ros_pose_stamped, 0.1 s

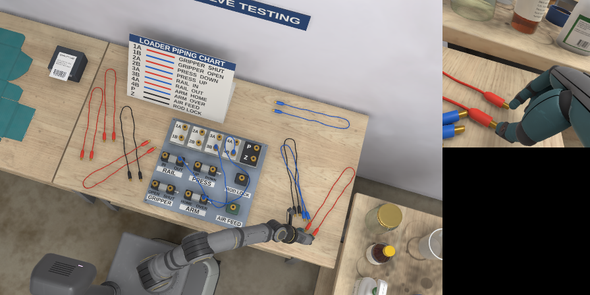R 367 -488 32, 40 -13 -91, -31 -95 0, 12, tips 13 22 104, 13 57 106, 5 37 62. Base. Camera 31 -221 1957, 28 7 -96, 29 -96 2
pose: {position: {x: 0.3671, y: -0.4884, z: 0.0324}, orientation: {x: 0.964, y: -0.155, z: 0.213, w: 0.032}}
gripper: {position: 0.0124}
thumb: {thumb_x: 0.0129, thumb_y: 0.0219, thumb_z: 0.1045}
index: {index_x: 0.0128, index_y: 0.0569, index_z: 0.1056}
middle: {middle_x: 0.0053, middle_y: 0.0368, middle_z: 0.0620}
base: {forward: 0.0000, left: 0.0000, turn_left: 0.000}

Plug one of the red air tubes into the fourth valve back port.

pose: {position: {x: 0.3890, y: -0.4929, z: 0.0141}, orientation: {x: 0.963, y: -0.159, z: 0.214, w: 0.033}}
thumb: {thumb_x: 0.0132, thumb_y: 0.0226, thumb_z: 0.1044}
index: {index_x: 0.0128, index_y: 0.0568, index_z: 0.1052}
middle: {middle_x: 0.0052, middle_y: 0.0369, middle_z: 0.0616}
base: {forward: -0.0001, left: 0.0000, turn_left: 0.000}
